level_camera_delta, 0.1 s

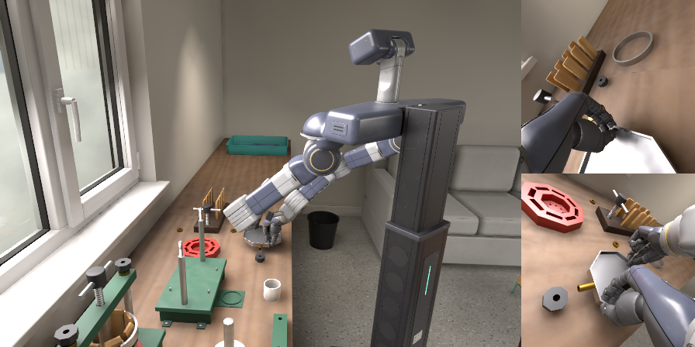R 49 692 1241, 0 100 0, -62 0 78, 0, tips 14 42 123, 22 54 125, 6 55 125, -10 40 59, -21 40 53. L -19 692 1383, 0 100 1, 62 0 -78, 0, tips 14 -42 123, 22 -55 125, 5 -55 124, -10 -40 59, -21 -40 54. Base. Camera 735, 0 31 95, 100 -1 0

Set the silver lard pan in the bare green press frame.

R500493500500500500500t505529485i499486494m499486492r500501499l500500499 L500493500499500500501t505472485i498517492m500512493r500499498l500500499 B500500500
